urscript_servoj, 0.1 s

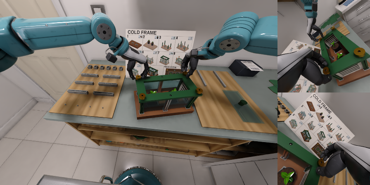R joints 128 44 -109 106 75 -64 61, 587 -187 981, 0 -1 -100, 100 10 0, 32, tips 15 24 124, 24 71 125, 7 70 125. L joints 118 34 -97 99 102 -53 1, 533 45 979, -1 0 -100, -45 89 1, 31, tips 15 -24 124, 24 -70 125, 7 -70 125. Torso joints 206. Base. Head 6 49. Camera 190 8 1256, 66 7 -75, 10 -100 0
servoj([2.2363, 0.7764, -1.9050, 1.8562, 1.3066, -1.1155, 1.0716]) # right
rq_move(171) # right
set_thumb([0.015, 0.024, 0.124]) # right
set_index([0.024, 0.071, 0.125]) # right
set_middle([0.007, 0.070, 0.125]) # right
servoj([2.0627, 0.5894, -1.6952, 1.7311, 1.7855, -0.9223, 0.0231]) # left
rq_move(173) # left
set_thumb([0.015, -0.024, 0.124]) # left
set_index([0.024, -0.070, 0.125]) # left
set_middle([0.007, -0.070, 0.125]) # left
set_torso([0.206])
set_base([0.000, 0.000, 0.0000])
set_head([0.1000, 0.8509])

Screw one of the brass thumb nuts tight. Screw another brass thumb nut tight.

servoj([2.1861, 0.8490, -1.8599, 1.7752, 1.5393, -0.9427, 0.4919]) # right
servoj([2.1912, 0.5718, -1.8249, 1.8786, 1.4891, -0.9014, 0.6903]) # left
set_base([0.000, 0.000, 0.0002])
set_head([0.1016, 0.8483])
